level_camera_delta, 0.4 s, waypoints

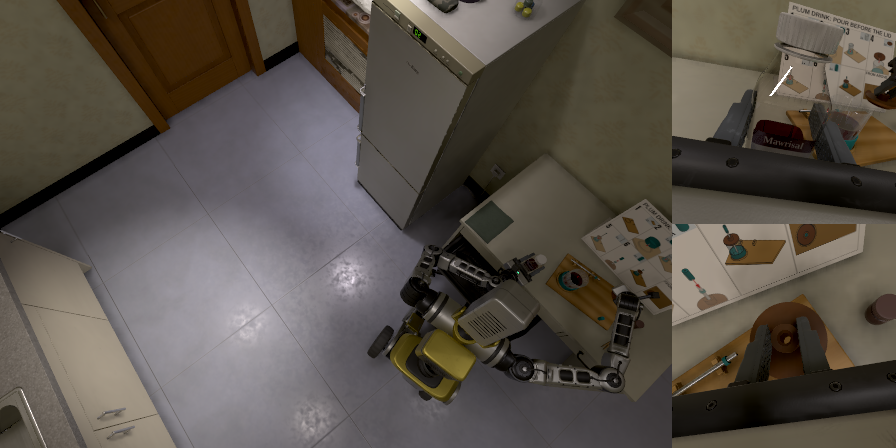R 1176 1571 271, 58 77 28, 43 1 -90, 27. L 821 1547 406, 89 -3 46, 46 0 -89, 55. Base. Camera 1679, -1 94 35, 100 1 0

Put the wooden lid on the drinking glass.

R447462511500476500490 L500499500500500500490
